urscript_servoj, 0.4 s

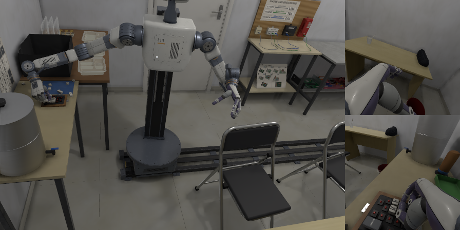R joints -34 50 54 50 105 -92 -67, 180 -665 23, 1 49 -87, 99 11 7, 0, tips 20 39 103, 20 52 105, 7 43 68, -10 40 60, -21 39 54. L joints -3 37 13 139 36 -67 77, 494 264 274, 52 -65 -56, -81 -58 -7, 96, tips 15 12 123, 21 -106 124, 4 -106 125, -13 -107 122, -28 -104 102. Torso joints 681. Base. Camera 1414 -154 955, -77 15 -62, 8 99 13
servoj([-0.5919, 0.8685, 0.9470, 0.8726, 1.8248, -1.6017, -1.1727]) # right
rq_move(255) # right
set_thumb([0.020, 0.039, 0.103]) # right
set_index([0.020, 0.052, 0.105]) # right
set_middle([0.007, 0.043, 0.068]) # right
set_ring([-0.010, 0.040, 0.060]) # right
set_little([-0.021, 0.039, 0.054]) # right
servoj([-0.0457, 0.6379, 0.2260, 2.4292, 0.6340, -1.1732, 1.3460]) # left
rq_move(0) # left
set_thumb([0.015, 0.012, 0.123]) # left
set_index([0.021, -0.106, 0.124]) # left
set_middle([0.004, -0.106, 0.125]) # left
set_ring([-0.013, -0.107, 0.122]) # left
set_little([-0.028, -0.104, 0.102]) # left
set_torso([0.681])
set_base([0.000, 0.000, 0.0000])

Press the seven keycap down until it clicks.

servoj([-0.7071, 0.7534, 1.0877, 1.0743, 1.8261, -1.5062, -0.9816]) # right
rq_move(189) # right
set_thumb([0.016, 0.017, 0.107]) # right
set_index([0.017, 0.074, 0.107]) # right
set_middle([0.006, 0.043, 0.075]) # right
set_ring([-0.010, 0.041, 0.065]) # right
set_little([-0.021, 0.039, 0.059]) # right
servoj([-0.0488, 0.6388, 0.2312, 2.4360, 0.6360, -1.1755, 1.3477]) # left
set_base([0.000, 0.000, 0.0005])
